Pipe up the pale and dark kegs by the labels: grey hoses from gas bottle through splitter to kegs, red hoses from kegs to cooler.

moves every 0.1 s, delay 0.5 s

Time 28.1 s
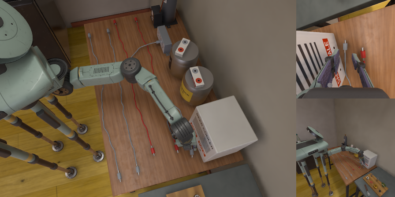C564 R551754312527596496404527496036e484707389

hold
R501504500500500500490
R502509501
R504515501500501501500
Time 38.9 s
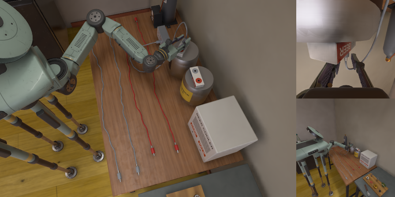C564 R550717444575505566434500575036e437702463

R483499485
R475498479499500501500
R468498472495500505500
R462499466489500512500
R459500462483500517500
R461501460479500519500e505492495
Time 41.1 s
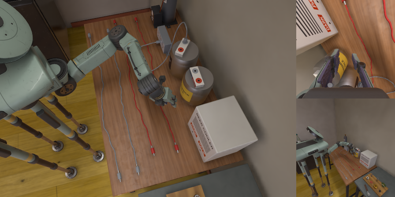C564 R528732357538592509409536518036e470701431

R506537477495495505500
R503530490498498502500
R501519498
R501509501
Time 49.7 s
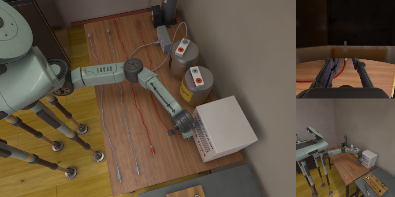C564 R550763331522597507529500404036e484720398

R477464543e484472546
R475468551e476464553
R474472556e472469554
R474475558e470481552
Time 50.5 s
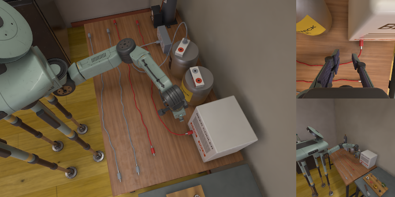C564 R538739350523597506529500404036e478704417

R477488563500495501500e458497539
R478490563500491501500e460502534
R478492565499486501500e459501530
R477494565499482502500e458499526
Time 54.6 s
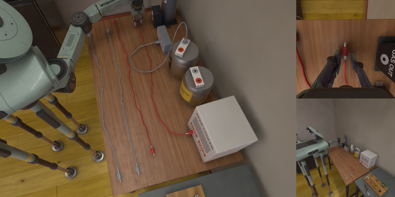C564 R485768530497599512597500522028e410716475

hold
R500500500
Re499497500
hold
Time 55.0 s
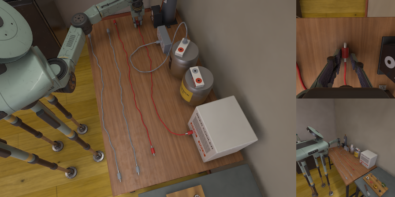C564 R485771530497599512597500522028e410718475

hold
hold
hold
R500493500
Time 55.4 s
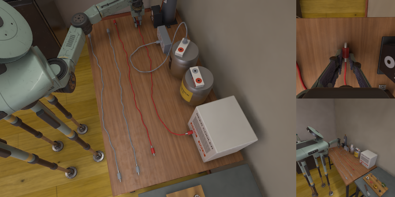C564 R485770530497599512597500522019e410718475

R499484499
R497474498
R492469495500500499500
R481466489499500498500
R468466482499499497500e456485502
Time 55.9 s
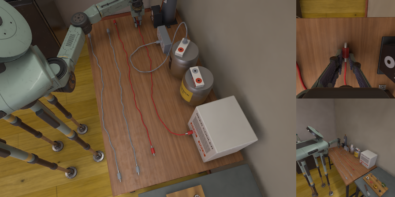C564 R485770530497599512597500522018e410717475

R459466476497498495500e443486499
R454464471496497492500e437490496
R453466468494497490500e436499492
R454466467492497488500e438503488
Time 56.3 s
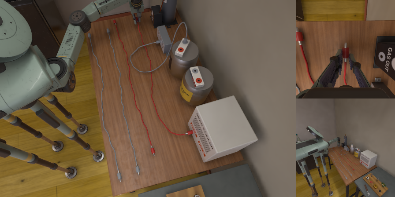C564 R483761529498599512597499522018e408713475

R453466465491496487500e439501483
R455467464491495488500e441494477
R457466462490495488500e446496475
R459466460489496487500e452503475
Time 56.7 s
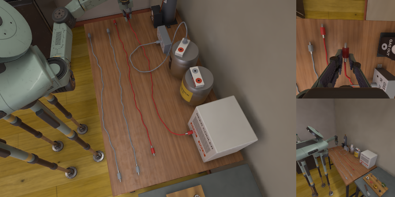C564 R470748521504599510597494524018e386708475

R460465458489496487500
R464464456488495488500
R470463452487495488500
R477462449487495488500e472506477
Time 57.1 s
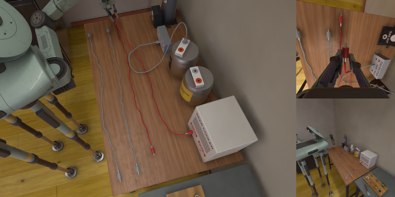C564 R450734507521598502593479531018e359708468

R492463448487496489500e479501481
R507465447486496489500e488498488
R525471451486496490500e501504502
R540476457485496489500e511503511
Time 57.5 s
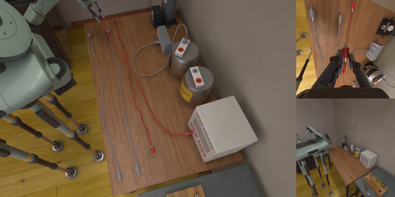C564 R432718488540591490585467542018e340710457

R553483464484496489500
R561487470484496489500
R565493476484496490500
R567496481484496490500e530502523
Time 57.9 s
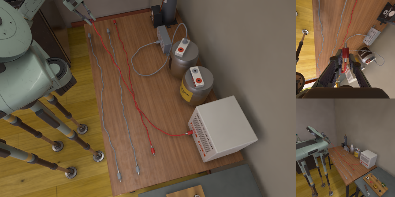C564 R427702466555581479575463554018e331711449

R567499485484496490500e531504522
R567500488483496490500e534507522
R568503490483497490500e540511523
R568504492483497491500e543513522
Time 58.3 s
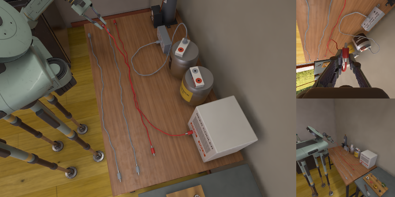C564 R444695452565569469568465565018e338711455

R567506493483497492500e546515520
R568507494482497492500e547515517
R568509495483498493500
R568511496484498494500
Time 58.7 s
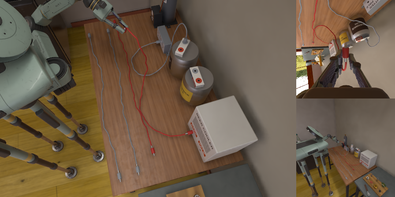C564 R475694443576549457560474576018e351711465

R565513496488498495500
R563516496491499496500
R554518496494499497500
R542519496496499499500
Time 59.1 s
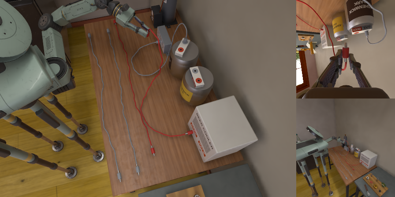C564 R503696440581529450555487582018e371717473

R528517496
R515514496e510502499
R506508497
R502503499
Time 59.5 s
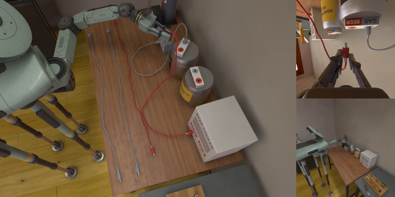C564 R530702438583515447554498584018e394725477

hold
hold
hold
R500507499
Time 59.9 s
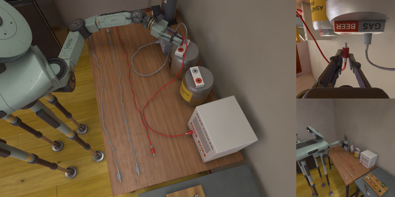C564 R542708436584512447554501584018e405729476

R501513499
R501514500
R501512500
R500511499
R500512499501500501500
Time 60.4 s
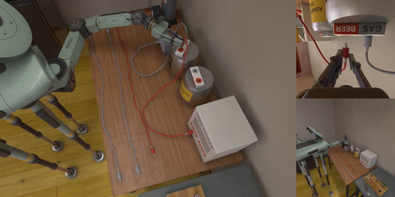C564 R543709436584512447554501584018e405728476

R501515500501500503500
R502517499501501504500
R502519499501501505500
R502521499502501505500
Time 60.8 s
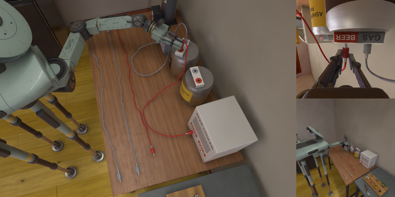C564 R543714435584512447554501584018e405732476

R502521499
R502517498
R502512499502500504500
R501506500501500502500
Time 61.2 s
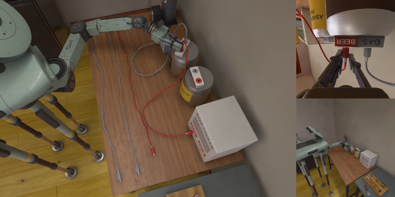C564 R543716435584512447553500585018e405734475

R500502501501500501500
R500498501500500500500
hold
hold
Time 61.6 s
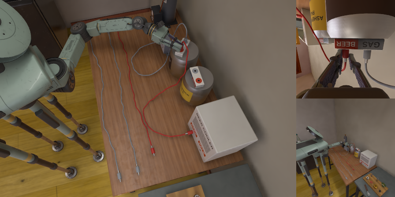C564 R543717435584512447553501585018e405735475

R500497501500500499518
hold
R500499500
hold
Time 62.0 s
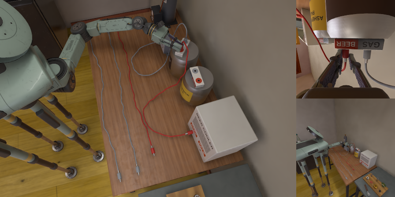C564 R543717435584512447553501585018e405735475

hold
hold
hold
hold
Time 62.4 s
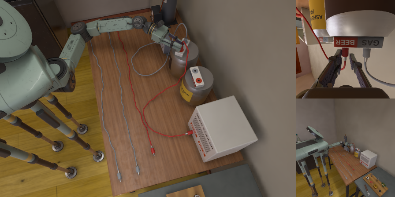C564 R543716436584511447553501585026e405735475

R499500501
R493499505e492498501
R484498510
R475497515501500501500
R468496520503500504500
R461496525507500511500
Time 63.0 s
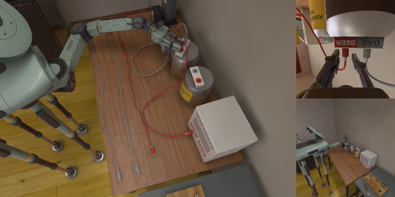C564 R543717435584511447553501585036e405735475

R456495527511501517500e465454502
R458496523513502518500e473451499
R462497518513503517500e479455496
R467497504513505512500
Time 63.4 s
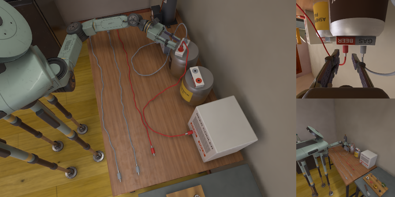C564 R535716440584513447553501585036e399735476

R469496487513509506500
R472494468516516500500
R474497457519523496500e500497500
R479499452521528493500e507498501
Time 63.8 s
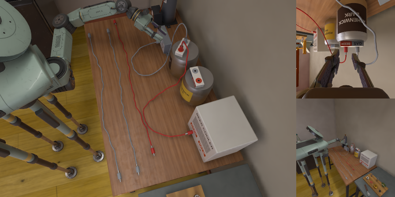C564 R518714451578538450554499584036e385720476

R482500451522530492500e516498502
R485501450522531491500e523499503
R488502450521532490500e528498503
R489504450520532489500e531498502
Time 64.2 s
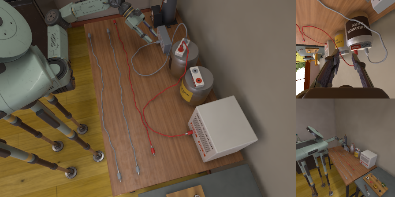C564 R505712443567554449568485572036e379711474

R491505450519532489500e534497501
R493505450518532489500e538496500
R494506450517533489500e542496498
R496507451516533488500e544494495
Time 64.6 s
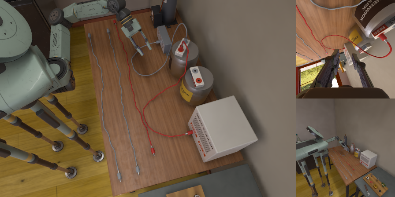C564 R498712425552563443585461536036e384710475

R497509450516534488500e548493492
R499510451515533488500e550492488
R500511451514534487500e551492484
R501512452513534487500e551494481
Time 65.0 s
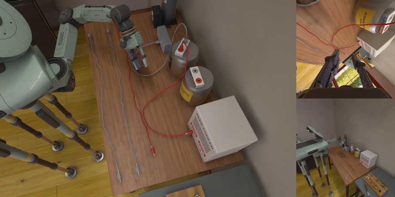C564 R493714402534574441579444475036e398709475

R502512453512534488500e551493477
R504513454512534488500e551494473
R505515453512535487500e550494469
R506516455511534488500e547496466
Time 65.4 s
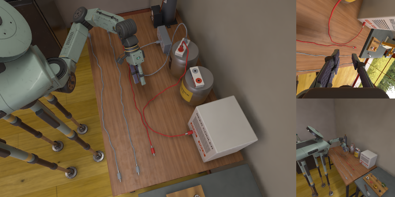C564 R492718381520582446544444430036e418706472

R507517456510534488500e544495462
R509518456509535488500
R509519457509535488500
R510522458509535488500
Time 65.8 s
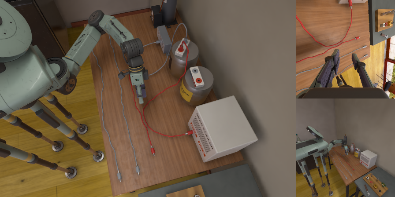C564 R493724361510589455493455411036e440703462

R512525458509535488500e532503455
R514529457508533489500e528503455
R515533458507529490500e524507457
R513538465505521492500e519513465
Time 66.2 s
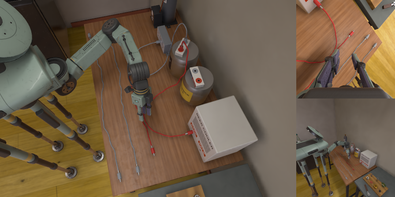C564 R497731342505593465442473423036e459701446

R510539476503512495500e512515478
R506532488501505498500
R503522496
R501511500
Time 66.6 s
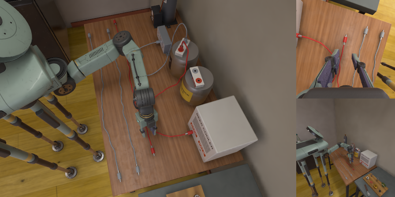C564 R502742324504597475409493458036e473703427

hold
hold
hold
hold
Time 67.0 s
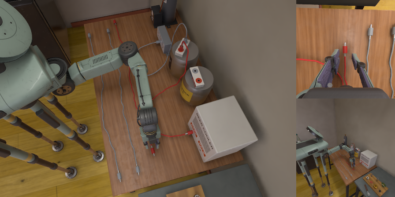C564 R505757315506597478403500474036e479708415

R500504501500500500492
R500509501
R500515502
R501519502
R500519501
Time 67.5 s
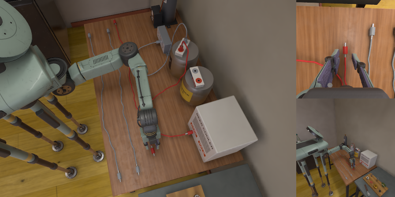C564 R505759315506597478404500474036e479710416

R500516500e500506502
R500511500e500503501
R500507500e500503501
R500504500e500501500
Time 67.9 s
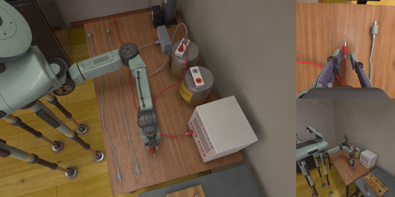C564 R505763315506597478404500474028e479712416

hold
hold
hold
R500500500500500500482
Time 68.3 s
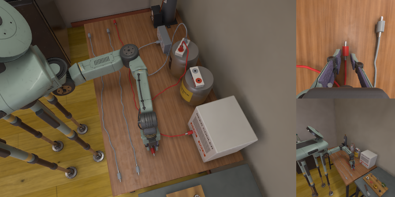C564 R505769315506597478404500474028e480715417

hold
hold
hold
hold
hold
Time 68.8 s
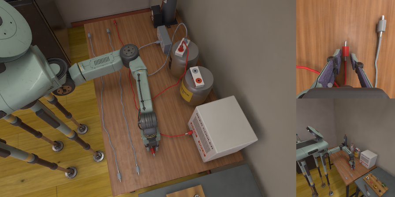C564 R505770315506597478404500474028e480715417

hold
hold
R500493500
R500484500
